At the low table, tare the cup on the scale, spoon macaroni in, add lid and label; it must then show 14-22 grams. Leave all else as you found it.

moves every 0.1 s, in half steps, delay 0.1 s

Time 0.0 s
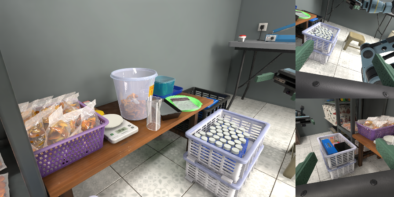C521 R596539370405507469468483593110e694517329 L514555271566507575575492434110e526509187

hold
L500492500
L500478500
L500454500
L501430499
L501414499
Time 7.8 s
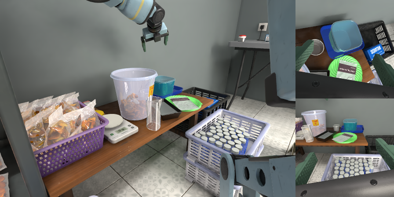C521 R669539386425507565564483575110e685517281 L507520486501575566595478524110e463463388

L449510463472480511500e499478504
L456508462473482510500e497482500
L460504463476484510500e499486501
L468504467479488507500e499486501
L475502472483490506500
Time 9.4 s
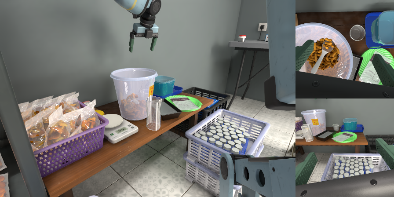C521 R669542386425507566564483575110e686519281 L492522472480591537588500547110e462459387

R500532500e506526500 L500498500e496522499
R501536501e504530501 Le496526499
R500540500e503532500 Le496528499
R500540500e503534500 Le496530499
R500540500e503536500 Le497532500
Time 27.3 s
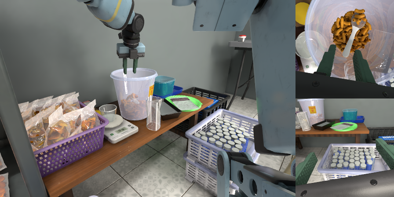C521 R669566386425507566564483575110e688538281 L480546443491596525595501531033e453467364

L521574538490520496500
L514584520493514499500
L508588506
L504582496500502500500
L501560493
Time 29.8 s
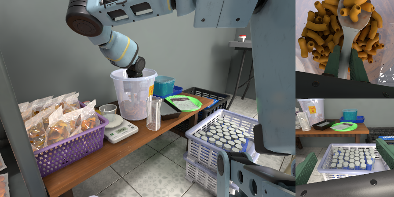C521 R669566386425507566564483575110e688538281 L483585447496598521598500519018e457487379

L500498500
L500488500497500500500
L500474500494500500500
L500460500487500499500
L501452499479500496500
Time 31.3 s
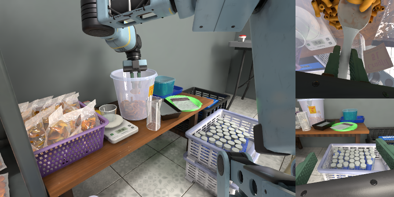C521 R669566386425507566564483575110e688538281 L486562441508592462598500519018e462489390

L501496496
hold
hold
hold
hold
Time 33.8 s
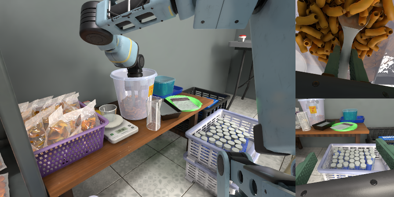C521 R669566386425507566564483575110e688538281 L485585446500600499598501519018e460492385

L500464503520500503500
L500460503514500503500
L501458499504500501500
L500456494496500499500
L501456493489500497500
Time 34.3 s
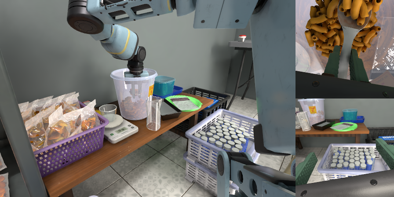C521 R669566386425507566564483575110e688538281 L485576447498600508598500519018e457486380

L500456492486500497500
L500462494
L500464500501500501500
L500470503516500504500
L497472508530500504500
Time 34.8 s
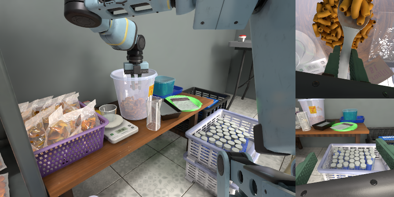C521 R669566386425507566564483575110e688538281 L485564446498600507598501519018e456480377

L497474508534500506500
L499470510535498507500
L500456508531488506500
L499444504523478506500e494478475
L496440501516470504500
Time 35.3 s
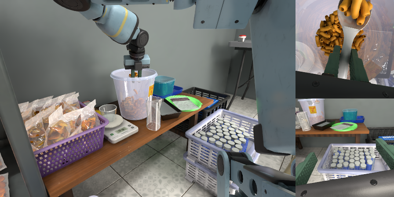C521 R669566386425507566564483575110e688538281 L485553448490593534596500527018e453471368

L492440500508466503500
L483446489506464503500
L475454477503464503500
L465464467501466501500
L460472463500468500500
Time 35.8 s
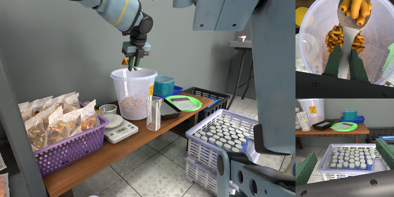C521 R669566386425507566564483575110e688538281 L479539444476591534582500557018e453465363

L468480470500474500500
L479488482500484500500
L490496490
L497498497499498501500
L500500500
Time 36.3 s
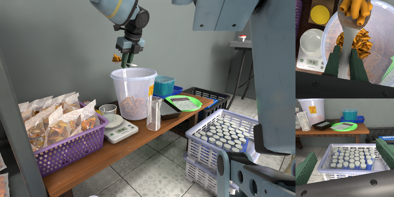C521 R669566386425507566564483575110e688538281 L474536439472591531573500568018e453462358

hold
hold
hold
L500500497
L493500484
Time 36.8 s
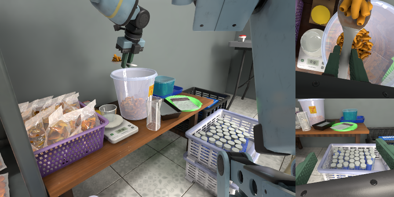C521 R669566386425507566564483575110e688538281 L474536439471591530573500568018e453462358

L485500467500498500500e501482467
L472500443e506466441
L462500425500498500500e513450422
L459502414499498499500e520444415
L461508415499498499500e524450422
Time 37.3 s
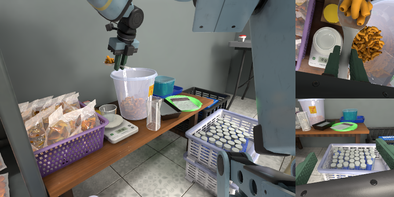C521 R669566386425507565564483575110e688539281 L467536424471591530572500569018e454454346

L470530425499498499500e518470445
L485554439497498497500e507492473
L499572462496498496500e493516507
L510582479494498494500e483532528
L516586487494500494500e480540542
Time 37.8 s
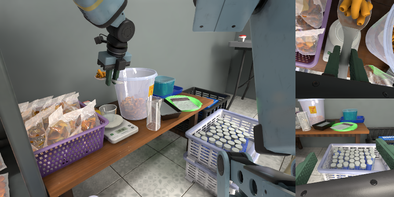C521 R669566386425507566564483575110e688539281 L463552408474593527571500570018e456451337

L517582489492500491500e483540545
L516570493484500484500
L514554497479500479500
L513538499475500477500
L511522500476500476500
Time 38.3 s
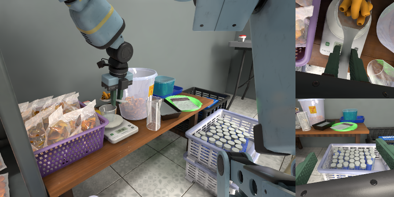C521 R669566386425507566564483575110e688538281 L467569406488599511571500570018e453459350

L508506497477500475500
L506494494479500476500
L507490493479502476500
L506488494482502476500
L503488497482500476500
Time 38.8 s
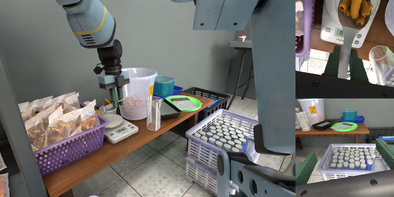C521 R669566386425507566564483575110e688538281 L468569405509599493571498570018e453460354

L499486499479500476500
L496486501479502476500
L493486504482502476500
L492486506482502476500
L489484506480502475500
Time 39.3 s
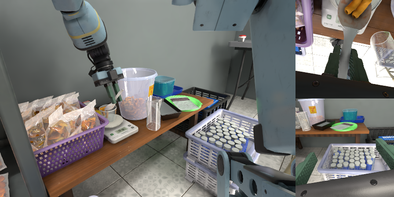C521 R669566386425507566564483575110e688538281 L467565405531592475571495570018e452465358

L487484507479502473500
L486484508479502473500
L484486510480504475500
L484486510480504477500
L487490507483502483500
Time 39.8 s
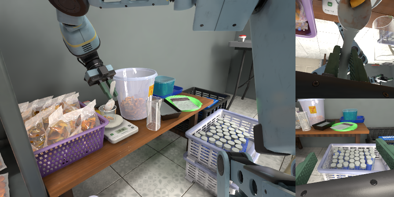C521 R669566386425507566564483575110e688538281 L464561407552575458571490570018e453474368

L493492504489502489500
L499484499497502494500
L504472493503500500500
L509462489506498503500
L510454487507498507500
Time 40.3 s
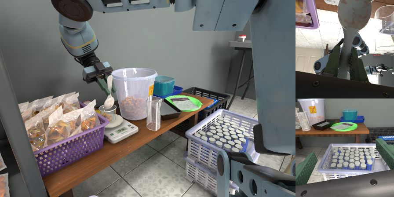C521 R669566386425507565564483575110e688538281 L463555407556569454571489570018e454477372

L510454487513498516500e490456439
L510454487518498524500
L511456489521496527500
L510458493521496527500
L507460499521498527500
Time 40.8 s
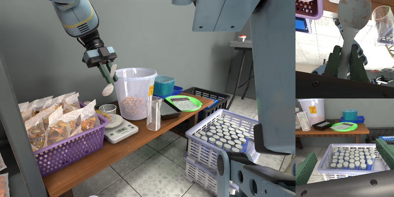C521 R669566386425507565564483575110e688538281 L466543404542584467571492570018e452464355

L501464504520498528500
L499468510521498530500
L499470513523498528500
L497470514523500528500
L499470518521500527500
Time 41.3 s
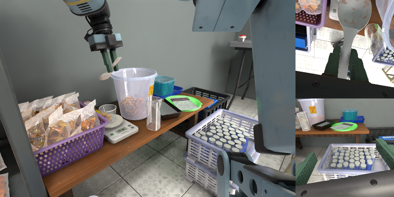C521 R669566386425507566564483575110e688538281 L466532407514598489571497570018e455454340

L503476531521500527500
L507484547524500527500
L517500571524500524500
L525512591523502523500
L528516599521504521500e486544576
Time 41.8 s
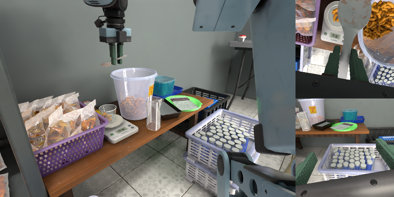C521 R669566386425507566564483575110e688538281 L469530423490599510572500569018e454454346

L527516592520504517500e490552575
L522512571516502513500
L514506545511500509500
R500500500 L507504521506500506500
hold
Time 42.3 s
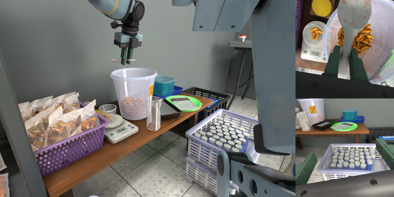C521 R669566386425507565564483575110e688538281 L474533439480595522573500568018e453464359

L500500500
hold
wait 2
L508502503497506497500
L518504507493512496500
L534506511489518494500
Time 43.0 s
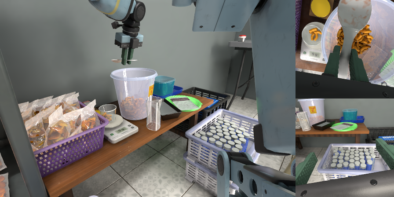C521 R669566386425507566564483575110e688538281 L476533440481596521575500566018e453465361

L547506516486524491500
L549508516483528489500
L547510516482530487500
L537512509479528487500
L524512501475524489500
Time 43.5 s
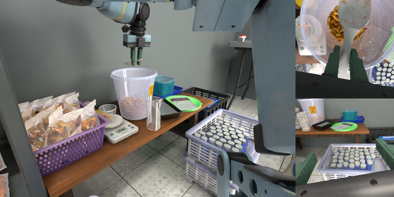C521 R669566386425507566564483575110e688538281 L488535444495599509589501545018e454473373

L508512494472520489500
L496514490470518490500
L490514487469516491500
L490516484469514491500
L490522484467514490500
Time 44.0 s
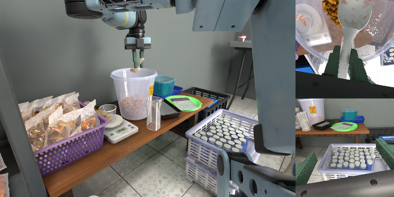C521 R669566386425507566564483575110e688538281 L489539442504599484596501529018e457479380

L492534486467514490500
L494554489470508493500
L497572489473504496500
L500584489475502494500
L501582493479500496500
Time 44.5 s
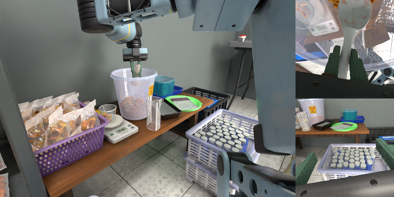C521 R669566386425507566564483575110e688538281 L487553438509588453598500520018e463491391

L501572496487500499500e524532527
L501558499494500500500
L500548503500500500500
L500548503504500501500
L500544506510500501500
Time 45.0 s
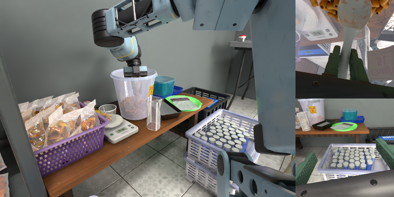C521 R669566386425507565564483575110e688538281 L487571437511583446598500519018e468499396

L497540508513500501500
L499538513517500503500
L499536516521500504500
L497534520524500504500
L496532521528498506500
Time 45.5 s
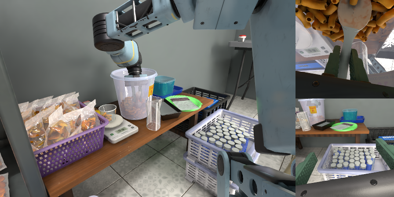C521 R670566386425507566564483575110e688538281 L487582440508591459598500519018e467500393

L494530523531498506500
L496524524531500506500
L496512521531500506500
L497500520534500506500
L497484514533500504500
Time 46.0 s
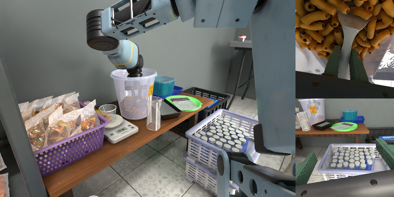C521 R669566386425507566564483575110e688538281 L485588446502599487598500520018e463497387

L500472508528500506500
L501466504524500504500
L501464501517500503500
L499460499
L499456496499500499500
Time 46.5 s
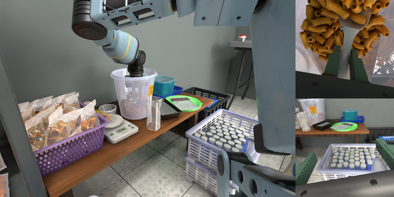C521 R669566386425507566564483575110e688538281 L485579448498600509598500520018e458488381

L500456494492500497500
L501456493487500499500
L501458493487500499500
L500460494
L499466501511500503500
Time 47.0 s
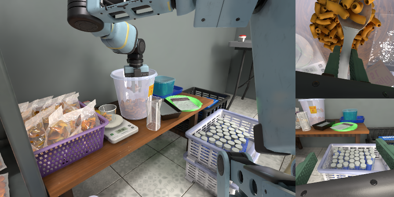C521 R669566386425507566564483575110e688538281 L486567446500600501598500520018e457483379

L497472508528500506500
L499474510534500506500
L499470510534498506500
L500460508531490506500
L500448506527482507500
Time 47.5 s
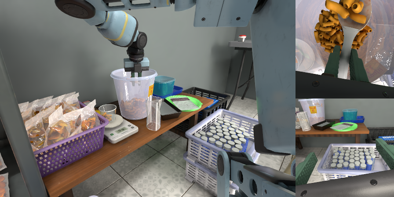C521 R669566386425507566564483575110e688538281 L485559448494596527598500521018e454473371

L497440503520474506500
L493436499511468503500e499486484
L484440490506464503500
L475452480503464503500
L463462469501464501500
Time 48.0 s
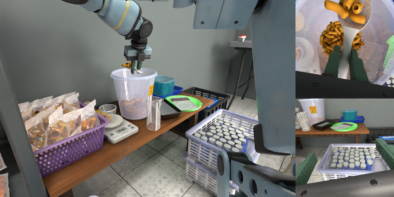C521 R669566386425507566564483575110e688538281 L483544448482591537589499545018e453468367

L459468462500466500500
L466480469499474501500
L479488479499484501500
L490494490500492500500
hold
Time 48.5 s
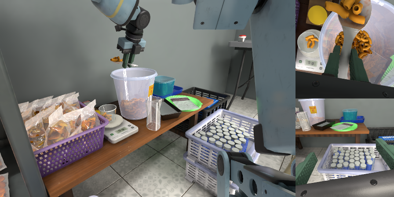C521 R669566386425507566564483575110e688538281 L474536440472591531574500567018e453460360

hold
hold
hold
L492500483500498500500
L483500466
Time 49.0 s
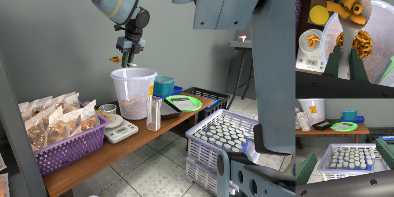C521 R669566386425507566564483575110e688538281 L474536440472591531574500568018e453460360

L473500442e509458446
L463502424500498500500e514446429
L461502415500496500500e521442425
L462508414e526448429
L470528425499498499500e518468451
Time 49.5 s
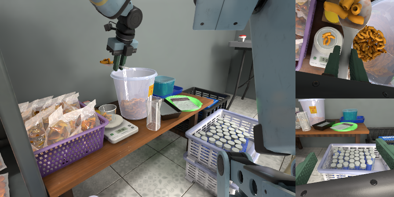C521 R669566386425507565564483575110e688539281 L465536420471591530572500570018e458445340

L485552439497498497500e506494477
L499572459496498496500e492520506
L509582477494500494500e482540530
L514584486493500496500e479546541
L517582489490500493500e482546544
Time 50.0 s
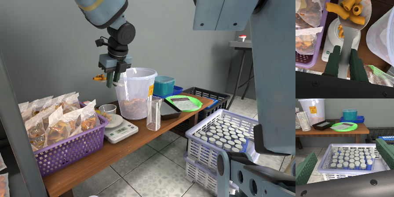C521 R670565386425507566564483575110e688538281 L463554408474593527571500570018e455451343

L514570492484500484500
L513556496479500479500
L513538499476500476500
L511524497475500474500
L508508497477500475500
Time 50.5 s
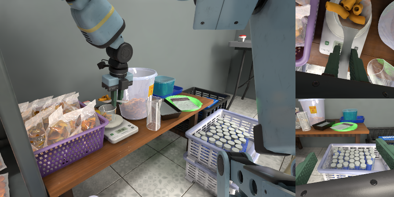C521 R669566386425507566564483575110e688539281 L467570406491599509571500570018e453457354

L506494494479500476500
L506488494480500477500
L506488494482502476500
L503488497480502475500
L500488500480500475500
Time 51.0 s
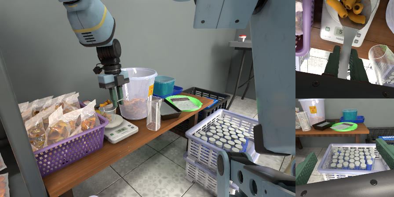C521 R669566386425507565564483575110e688539281 L468568405513599490571497570018e453460357

L496486501480500477500
L492486503480502477500
L490484504480502475500
L489484506479502473500
L487484507480502475500
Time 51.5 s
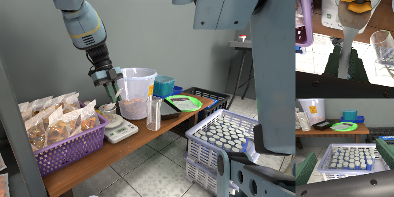C521 R669566386425507565564483575110e688539281 L467564406536589472571494570018e453467362

L486484508480504475500
L484486510479504473500
L484488510479504476500
L487490507483502483500
L493490504489502489500
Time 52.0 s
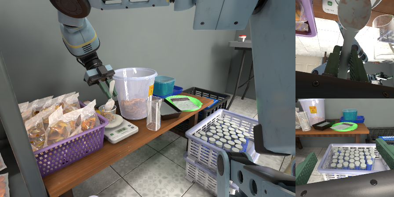C521 R669566386425507566564483575110e688539281 L463560408554571455571490570018e454478373

L500482500497502494500
L506474494503500500500
L509462489506498503500
L510454484508498506500
L511452486513498516500
